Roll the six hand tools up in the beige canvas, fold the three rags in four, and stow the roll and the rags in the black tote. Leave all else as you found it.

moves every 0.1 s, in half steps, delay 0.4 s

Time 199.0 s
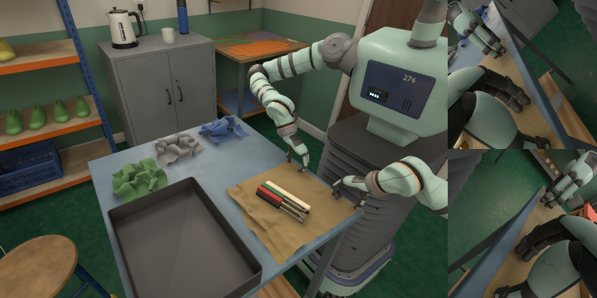C537 R558639412500600499555499416043t512507604i518563605m504563605e531595502 L586640372499600501563501422041t512491604i518438605m503437605e662619326

R505504496i500495500m500495500 L497504505i500505500m500505500
R505504496t500502500i500495500m500495500 L497504505i500506500m500505500
R503504495i500495500m500495500 L497504505i500506500m500505500
R503504495i500495500m500495500 L497504505i500506500m500505500
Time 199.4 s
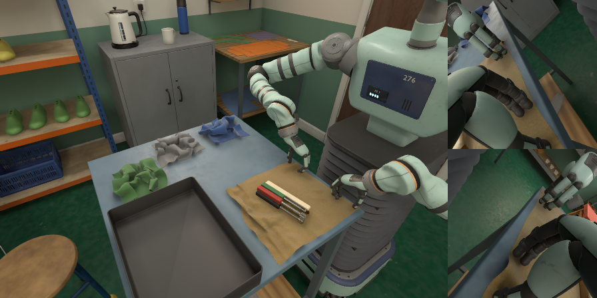C537 R558639410501600499555499416039t512506604i518557605m504556605e531595500 L585640374499600501563501422036t512493604i518444605m503444605e660620326

R505504496i500495500m500495500 L497504505t500498500i500506500m500505500
R505506496i500495500m500495500 L497504505i500506500m500505500
R505506496i500495500m500495500 L498504503i500506499m500505500
Ri500496500m500495500 L499504502i500506499m500505500
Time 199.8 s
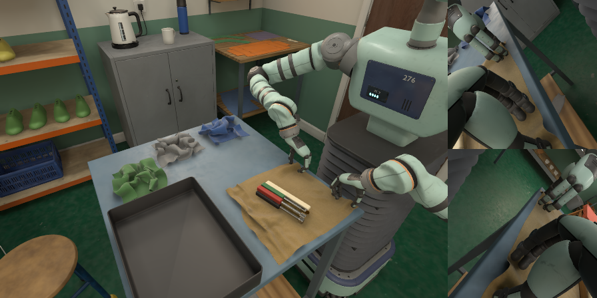C537 R559639409501600499555499416033t512506604i518551605m504550605e531596499 L584640375499600501563502422030t513494604i518451606m503450605e659620327

Ri500496500m500495500 Li500506499m500506500
Ri500495500m500495500 Lm500506500
Ri500495499m499500500 Lt500490500m500502499
Ri500495499m500501500 Lt501482498i499506497m501504497
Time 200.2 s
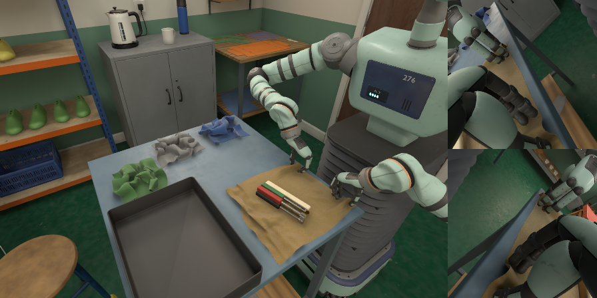C537 R560639408501600499555499416027t512506604i517546605m504545605e531596498 L583640376499600502563502422024t512493604i518456606m503456605e658620327

Rt501511500i500498499m500498499 Lt502475496i498511495m501507496
R499504502t501518498i499494497m500495498 Lt502477495i498511495m501507497
Rt502526496i499490495m501492497 Lt501484496i499508496m500506498
Rt502525495i499491495m501491497 Lt501483495
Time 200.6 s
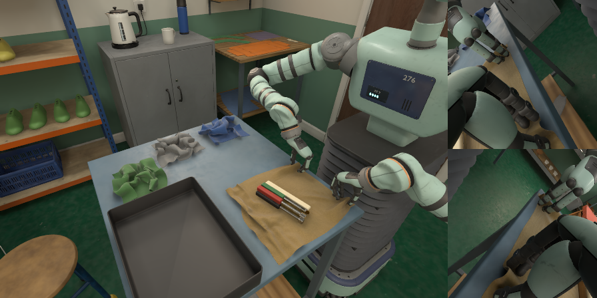C537 R560639408501600498555498416023t512507604i518540605m503543605e531597498 L583640376499600501563502422016t512489604i518461604m503459605e658620327

Rt502518496i499494497 Lt502482495m500504499
Ri499493496m500496499 Lt502482495i499509495
Rt502518495
Rt502519495
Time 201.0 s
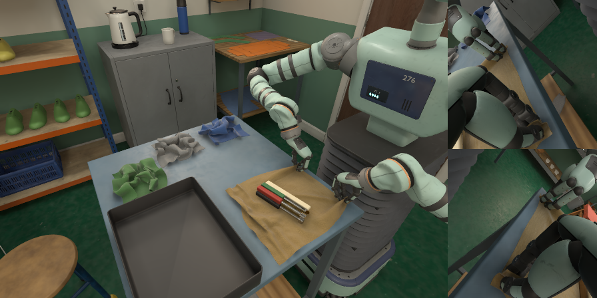C537 R560640408500600499555499416002t513520603i516532601m504537603e531596498 L583640376499600501563501422000t513478603i517466602m504465603e658620327

Lt502482495
Rt502519494
hold
R501504503
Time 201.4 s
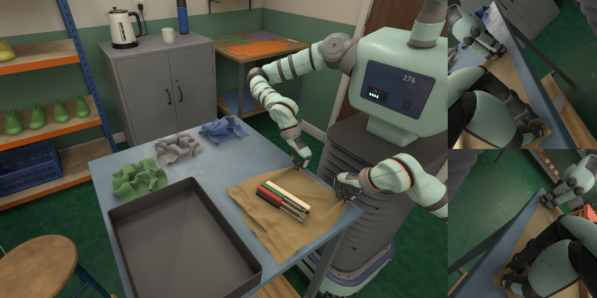C537 R560639408500600499555499416000t513523604i517534603m504534603e531596498 L583640376499600501563501422000t513477603i517465603m505466604e658620327

R500504504
R497502508
R496502510
R496502510
R495500508
R495500508
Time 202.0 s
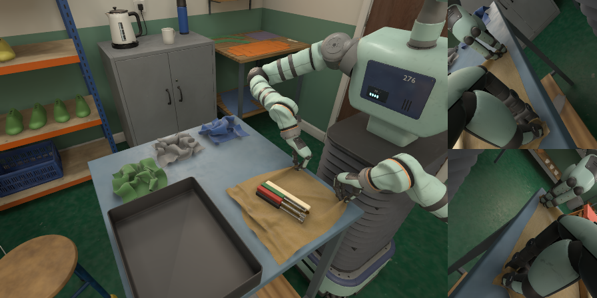C537 R560640408500600499555499416000t513524603i518535603m503534603e531596498 L583640376499600501563502422000t513476604i517464603m505465604e658620327

R495500511
R496500510
hold
hold
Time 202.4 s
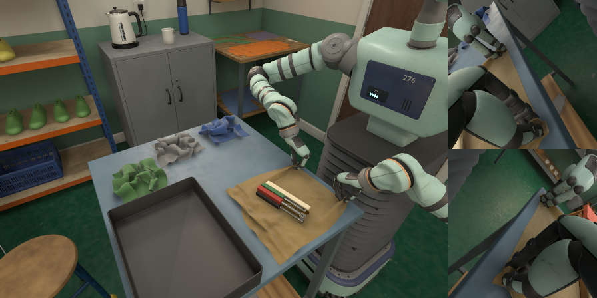C537 R559639410501600499555499416000t513524603i518535603m503535604e531596500 L583640376499600501563502422000t513476604i517464603m505464604e658620327

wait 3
R497492501 L498494499e498502503
R496482495 L497486498
R494472491502500501500 L493476496498498499500
R495468490 L493470493
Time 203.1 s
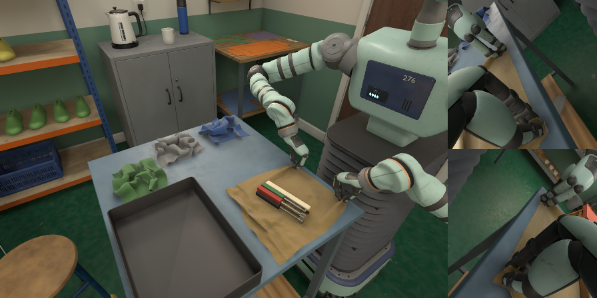C537 R558639411501600499555498416000t513525603i518536603m503536604e531595501 L583640376499600501563502422000t513476604i517464603m506464605e658620327

R494466487 L490468494498500499500
R490466486 L490470494499500497500
R487470487501498498500 L488474493
R485472486502498497500 L485476490502498497500
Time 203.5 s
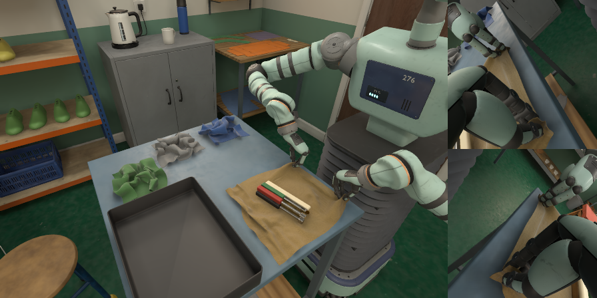C537 R557636409500600500555499416000t513525603i518536603m503536604e530593499 L581636375499600501563501422000t513476604i517464603m506464605e656619326

R485470486502498497500 L485478490502498497500
R482472487502496497500 L486478489502498497500
R482472487502496497500 L486478489502498497500e480490494
R482472487502496497500 L485478490502498497500
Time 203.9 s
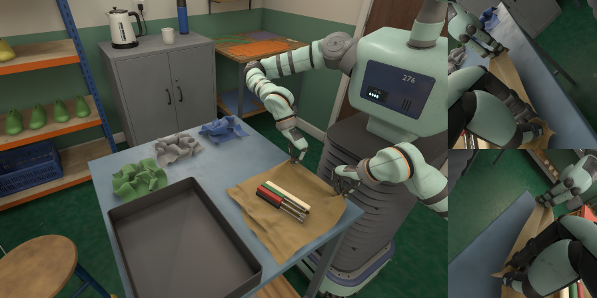C537 R554629406501600500556500417000t513525603i518536603m503535604e527589496 L578631373501600501563500423000t513476604i517464603m505465604e651615322

R482474487502496497500 L485480490
R481474486502498497500 L486480489502498497500
R479476484502498497500 L484482488502498497500
R479478484502496497500 L482484487502498497500
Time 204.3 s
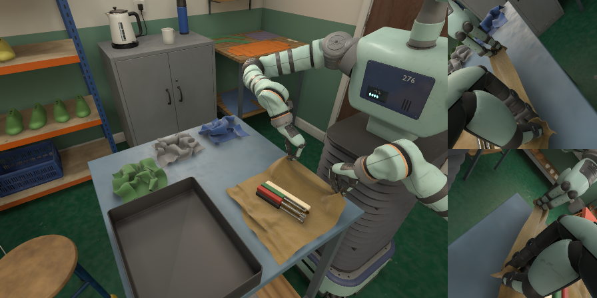C537 R550623403504600502558499418000t513525603i518536603m503535604e525585492 L575626371504600503565499424000t513476604i517464603m505465604e646611320

R479482484502496497500 L482486487502498497500
R477484483502498497500 L482488487502498497500
R476486482502498497500 L481490486502498497500
R476486482502496497500 L479490484502498497500
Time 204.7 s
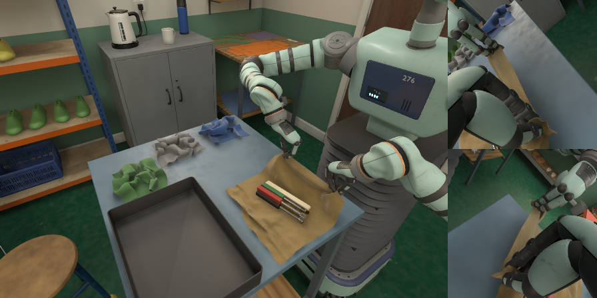C537 R546618399507600504560499420000t513525603i518536603m503535604e523582487 L571623368507600504566499425000t513476604i517464603m505465604e642608318

R474488481502498497500 L481492486502498497500
R474490481502498497500 L481494486502498497500
R474490481502498497500 L479494484502498497500
R476490482502496497500 L479492484502498497500
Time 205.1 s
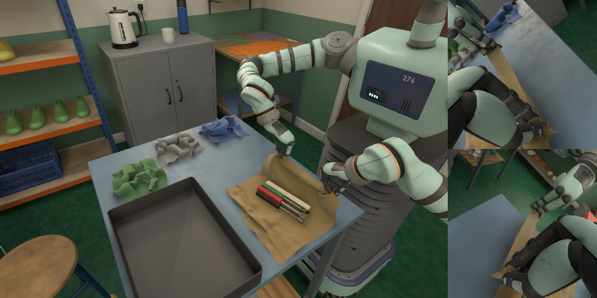C537 R540615395510599506562499421000t513525603i518536603m503535604e522580482 L566620365510599506567498425000t513476604i517464603m505465604e638605317

R478492486 L484492488502498497500e481496507
R485492490501498498500 L488496493
R493494496 L495496497
L500496500498500499500
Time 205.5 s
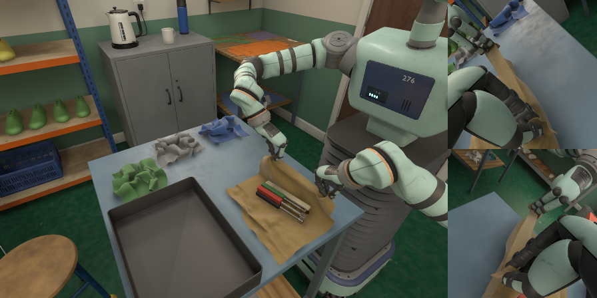C537 R534614391513599508563498423000t513525603i518536603m503535604e522579476 L561620361513599508568498426000t513476604i517464603m505465604e635602317

hold
L502498501500500500500
hold
hold
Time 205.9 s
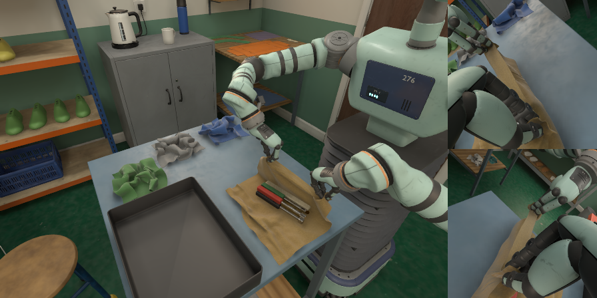C537 R531613389515598510564498424000t513525603i518536603m503535604e522577472 L559619360514599509568497427000t513476604i517464603m505465604e632601318

hold
B504500500
B514500500
B523500499
B523499499
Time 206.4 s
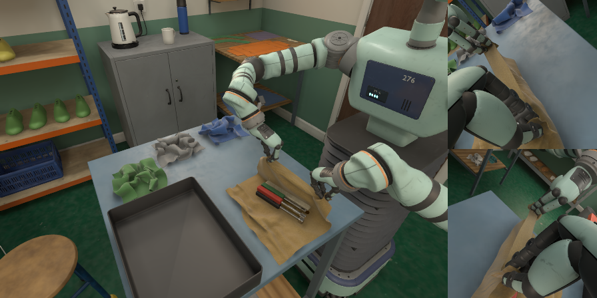C537 R531613389515598509564498423000t513525603i518536603m503535604e522577472 L559619360515599509568497427000t513476604i517464603m505465604e632601318

B514499500
hold
hold
hold
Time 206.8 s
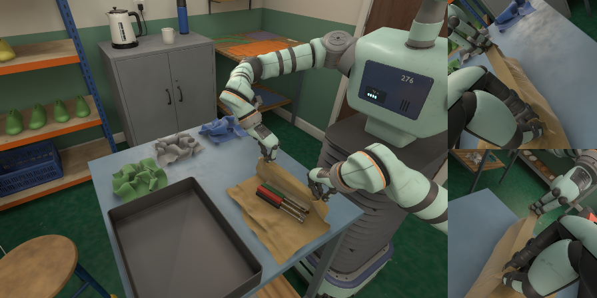C537 R527612387514599509564498423000t513525603i518536603m503535604e517578469 L555619357514599509568497427000t513476604i517464603m505465604e627601315

hold
hold
hold
hold
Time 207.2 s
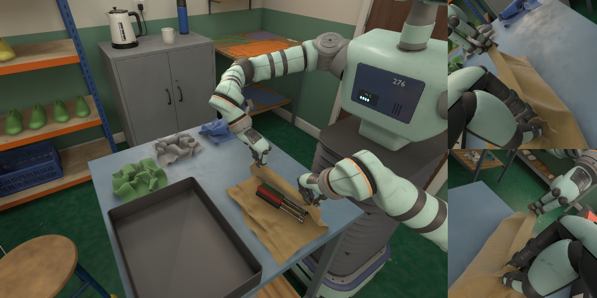C537 R523613385514599509564498423000t513525603i518536603m503535604e514577468 L551619355514599509568497427000t513476604i517464603m505465604e624601313

hold
hold
hold
hold
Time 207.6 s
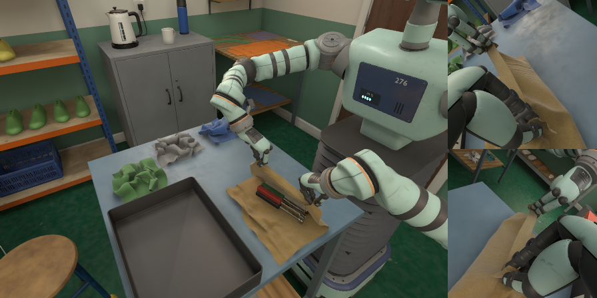C537 R523613384515598510564498423000t513525603i518536603m503535604e514578467 L551619355515598509568497427000t513476604i517464603m505465604e624601314

hold
hold
hold
hold
